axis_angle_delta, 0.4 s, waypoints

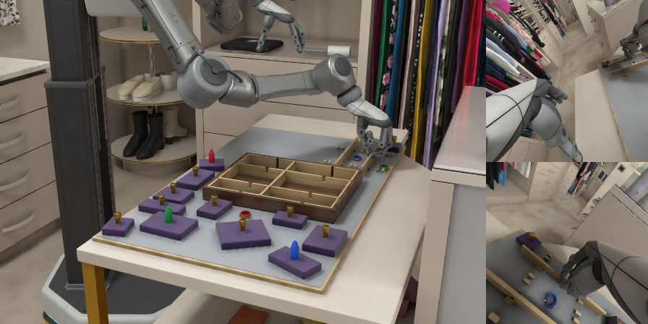R 699 -257 39, 0 0 -100, 95 -31 0, 0, tips 18 44 133, 25 60 134, 5 58 132, -11 43 71. L 476 106 242, 0 0 -100, -100 0 0, 104, tips 9 10 133, 25 -112 135, 6 -113 135, -11 -113 131. Base. Camera 367 -1716 563, 0 94 -35, 100 0 0

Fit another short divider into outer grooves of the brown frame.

right position: -1.2 -1.5 4.8; rotation: -0.57 -0.82 -0.02 1.3; thumb: 0.5 2.6 -1.3; index: -0.3 -1.4 -0.6; middle: 0.0 -1.2 -0.7; ring: 0.0 0.0 0.0
left position: 0.0 0.0 0.0
base: 0.0 0.0 0.0
